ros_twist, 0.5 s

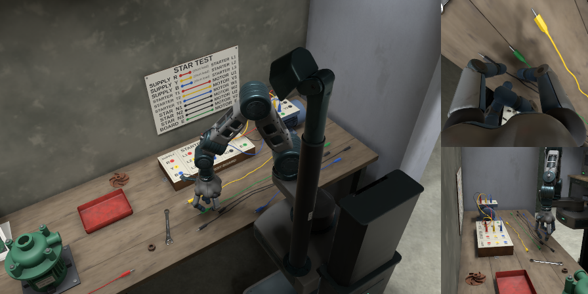R 365 254 833, -1 0 -100, 4 -100 0, 0, tips 0 -35 157, 20 0 158, 0 -23 98, -20 0 157. Base. Camera -532 624 2006, 67 -32 -67, -49 -87 -7

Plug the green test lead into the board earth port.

twist: {linear: {x: 0.063, y: 0.022, z: -0.074}, angular: {x: 0.14, y: -0.01, z: 0.02}}
gripper: {position: 0.000}
thumb: {thumb_x: 0.000, thumb_y: 0.000, thumb_z: 0.000}
index: {index_x: 0.000, index_y: 0.000, index_z: 0.000}
middle: {middle_x: 0.000, middle_y: 0.000, middle_z: 0.000}
ring: {ring_x: 0.000, ring_y: 0.000, ring_z: 0.000}
cmd_vel: {linear: {x: 0.000, y: 0.000}, angular: {z: 0.000}}
